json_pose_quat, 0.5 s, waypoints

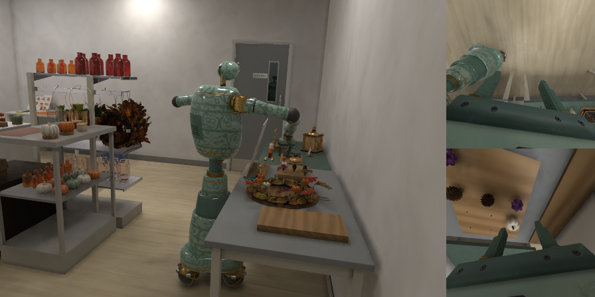R 449 -197 154, 6 25 -97, -97 26 1, 58. L 196 500 324, 0 0 -100, 83 55 0, 80. Base. Camera -1072 -1949 683, 49 85 -22, 87 -49 4
{"right": {"position": [0.449, -0.197, 0.154], "rotation": [0.100, -0.602, 0.788, 0.083], "gripper": 0.058}, "left": {"position": [0.196, 0.500, 0.324], "rotation": [0.000, 0.473, 0.881, 0.000], "gripper": 0.080}, "base": [0.000, 0.000, 0.000]}

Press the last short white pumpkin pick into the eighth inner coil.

{"right": {"position": [0.493, -0.160, 0.109], "rotation": [0.103, -0.601, 0.788, 0.082]}, "left": {"rotation": [0.001, 0.473, 0.881, -0.001]}}
